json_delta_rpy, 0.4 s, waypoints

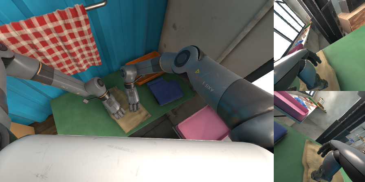R 390 27 50, -6 4 -100, -96 -27 4, 57, tips 17 10 123, 27 83 125, 6 84 125, -16 84 121. L 328 142 51, 3 -6 -100, 66 75 -3, 58, tips 17 -9 124, 27 -84 125, 6 -84 125, -16 -84 121. Base. Head 2 62. Camera 115 2 741, 47 2 -88, 4 -100 0

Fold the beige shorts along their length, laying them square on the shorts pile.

{"right": {"position": {"x": 1.0, "y": 6.6, "z": -4.8}, "rotation": {"roll": 0.0, "pitch": -0.4, "yaw": 9.0}, "thumb": {"thumb_x": -0.2, "thumb_y": -0.2, "thumb_z": -0.2}, "index": {"index_x": -0.3, "index_y": -0.4, "index_z": 0.0}, "middle": {"middle_x": 0.0, "middle_y": -0.4, "middle_z": 0.1}, "ring": {"ring_x": 0.0, "ring_y": -0.5, "ring_z": 0.0}}, "left": {"position": {"x": -3.9, "y": -5.4, "z": -4.2}, "rotation": {"roll": 0.0, "pitch": 0.0, "yaw": -4.6}, "grip": 0.61, "thumb": {"thumb_x": 0.1, "thumb_y": 0.3, "thumb_z": 0.0}, "index": {"index_x": 0.0, "index_y": -0.6, "index_z": 0.0}, "middle": {"middle_x": 0.0, "middle_y": -0.2, "middle_z": 0.0}, "ring": {"ring_x": 0.2, "ring_y": -0.7, "ring_z": 0.1}}, "head": {"pan": -0.1, "tilt": -0.2}}
